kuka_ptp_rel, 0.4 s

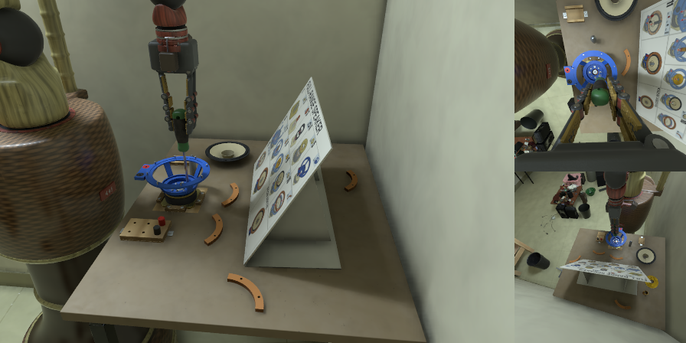R joints -5 -8 33 117 0 39 84, 417 38 211, -1 0 -100, 98 19 -1, 31. Torso joints 251. Camera 828 -681 539, -26 83 -49, 95 30 -1

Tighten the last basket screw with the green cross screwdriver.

PTP_REL {A1 -0.10, A2 -0.25, A3 -0.57, A4 -0.12, A5 -0.05, A6 0.99, A7 31.86}
GRIP(21.7)
